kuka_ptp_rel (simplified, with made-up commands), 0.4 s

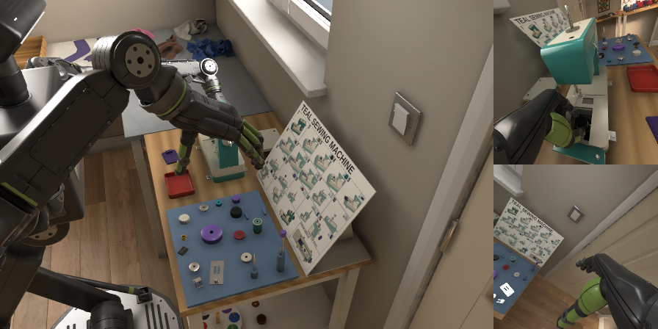R joints 8 118 33 111 -67 82 -146, 360 -335 511, 0 0 -100, 100 0 0, 96, tips 15 -12 123, 21 106 124, 4 106 125, -13 107 122, -28 104 102. L joints 55 46 -53 41 110 -84 -69, 506 370 59, -27 -21 -94, -53 85 -4, 11, tips 15 -28 124, 15 -63 125, 6 -45 63, -10 -43 56, -22 -42 51. Torso joints 422. Base. Camera 260 -835 930, 22 73 -64, 96 -30 -1

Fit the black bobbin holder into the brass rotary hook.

L: PTP_REL {A1 -0.12, A2 0.75, A3 0.19, A4 1.50, A5 0.07, A6 -0.04, A7 0.92}
L: GRIP(0.0)
L: SET_thumb({thumb_x -0.3, thumb_y -2.5, thumb_z -1.4})
L: SET_index({index_x 0.7, index_y 3.1, index_z -1.4})
